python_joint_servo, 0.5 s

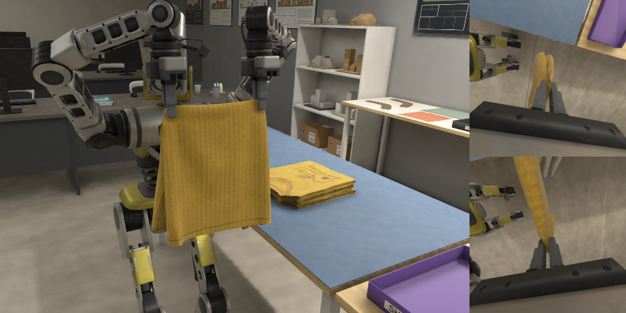R joints 143 27 -101 81 -50 107 -33, 393 -120 451, 10 0 -99, 99 0 10, 8. L joints 155 23 -121 82 -38 98 137, 393 121 449, 10 0 -99, 99 -1 10, 8. Torso joints 377. Base. Camera 1228 -414 646, -83 46 -32, 48 88 3
right.servo_j([2.487, 0.468, -1.757, 1.418, -0.876, 1.865, -0.584])
right.gripper.move(0.008)
left.servo_j([2.708, 0.395, -2.107, 1.429, -0.664, 1.707, 2.395])
left.gripper.move(0.008)
torso.move(0.377)
base.move(0.000, 0.000, 0.000)

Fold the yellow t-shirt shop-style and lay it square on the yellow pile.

left.servo_j([2.708, 0.395, -2.107, 1.428, -0.664, 1.707, 2.394])
base.move(0.000, 0.000, 0.002)
